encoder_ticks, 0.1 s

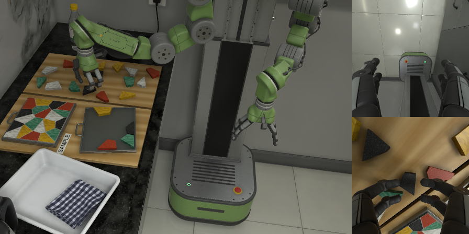R joints 71 -11 60 68 112 158 -6, 215 -583 45, 1 0 -100, 68 73 1, 38, tips 18 -27 130, 18 27 131, -18 27 131, -18 -27 131. L joints -22 -40 79 71 124 143 -124, 380 76 26, 0 0 -100, 0 -100 0, 126, tips 18 74 147, 18 -74 147, -18 -74 147, -18 74 147. Torso joints 697. Base. Camera 1406 -172 978, -75 -3 -66, -10 99 7
2855,1921,2729,2818,3321,3843,1975,38,18,-27,130,18,27,131,-18,27,131,-18,-27,131,1800,1588,2949,2861,3460,3671,636,126,18,74,147,18,-74,147,-18,-74,147,-18,74,147,697,0,0,2048

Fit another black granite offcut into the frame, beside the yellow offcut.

2859,1927,2712,2828,3327,3833,1988,38,18,-27,130,18,27,131,-18,27,131,-18,-27,130,1800,1588,2949,2861,3460,3671,635,126,18,74,147,18,-74,147,-18,-74,147,-18,74,147,697,0,0,2048
